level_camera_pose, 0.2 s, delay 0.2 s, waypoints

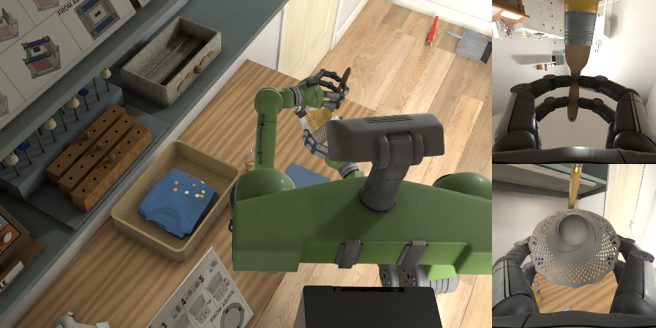R 294 1321 1189, -42 -14 90, 90 0 43, 112, tips 18 -64 147, 18 64 147, -18 64 147, -18 -62 147. L 323 1133 1195, 89 14 43, -43 -1 90, 5, tips 19 12 129, 18 -10 130, -18 -14 132, -18 14 129. Base. Camera 1606, 2 78 62, 100 -3 0
R573830547458486590590500543112t500500500i500500500m500500500r500500500 L581783549589514543457499590005t500500500i500500500m500500500r500500500 B500500500

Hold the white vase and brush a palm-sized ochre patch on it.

R573830547458486590587467536097t499527503i502457501m502457501r502536501 L588785553584532543455498589000t499493495i500511494m499515491r500485491
